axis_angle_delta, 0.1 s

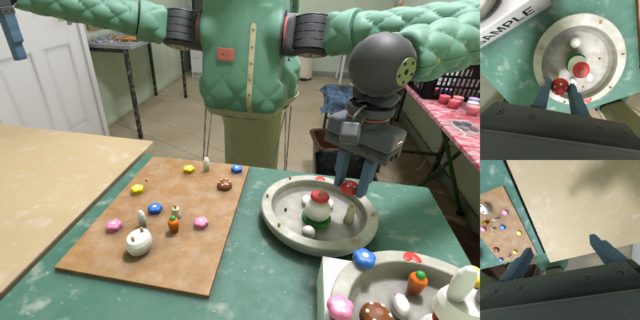R 754 -300 297, 0 0 -100, 0 -100 0, 110. L 715 359 99, 0 -1 -100, -58 -82 0, 33. Camera 1185 275 406, -83 -21 -51, -25 97 1

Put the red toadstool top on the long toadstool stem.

right position: 0.0 0.0 -0.1
left position: -0.2 1.3 -2.1; rotation: 0.94 0.08 0.33 0.1; gripper: 2.6
